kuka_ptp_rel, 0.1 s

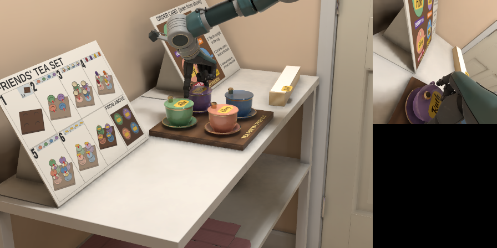R joints 54 -3 -34 13 -7 -83 120, 626 -191 867, -1 0 -100, -16 -99 0, 68, tips 15 -10 124, 15 103 125, 7 44 75, -10 40 66, -21 39 60. Torso joints 894. Base. Camera -64 1401 1433, 39 -85 -36, -91 -41 -2

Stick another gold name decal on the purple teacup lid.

GRIP(61.4)
SET_thumb({thumb_x -0.1, thumb_y 7.0, thumb_z 0.7})
SET_index({index_x 0.0, index_y -6.9, index_z 0.8})
